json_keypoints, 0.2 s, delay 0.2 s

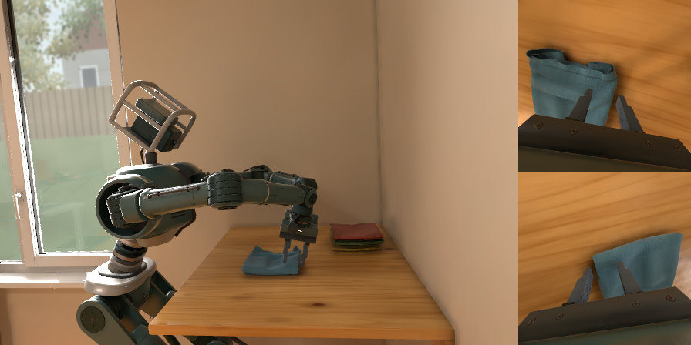R 488 -46 46, -20 8 -98, -98 -1 20, 44. L 489 97 47, -20 -8 -98, 98 -1 -20, 44. Base. Camera 579 -1209 451, -16 98 -11, 99 15 -6
{"right": {"points": [512.2, -56.5, 163.5, 519.6, -46.1, 40.0, 456.5, -46.9, 52.9]}, "left": {"points": [512.2, 106.2, 164.3, 520.2, 96.2, 40.8, 457.3, 96.8, 53.3]}, "base": [0.0, 0.0, 0.000]}

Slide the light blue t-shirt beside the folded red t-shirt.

{"right": {"points": [509.2, -55.5, 153.7, 518.1, -44.9, 30.3, 454.9, -46.2, 42.4]}, "left": {"points": [509.8, 106.5, 153.4, 518.8, 96.3, 30.0, 455.9, 96.9, 42.0]}}
